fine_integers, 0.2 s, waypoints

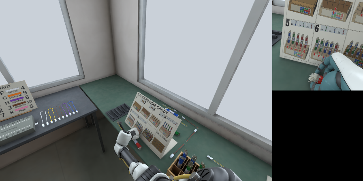R 547 -412 800, 49 -6 -87, -12 -99 0, 11, tips 15 28 124, 15 65 126, 7 44 70, -10 41 62, -21 40 56. Base. Head -40 32. Camera 61 -62 1573, 65 -55 -53, -64 -76 0
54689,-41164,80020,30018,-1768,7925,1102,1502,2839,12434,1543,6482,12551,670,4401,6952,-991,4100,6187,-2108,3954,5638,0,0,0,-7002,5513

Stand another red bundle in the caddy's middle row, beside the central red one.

54854,-41243,83682,30197,-1771,7253,0,1504,3315,12340,1504,6081,12474,659,4391,7006,-1002,4074,6177,-2071,3950,5635,19,1,0,-6982,5512
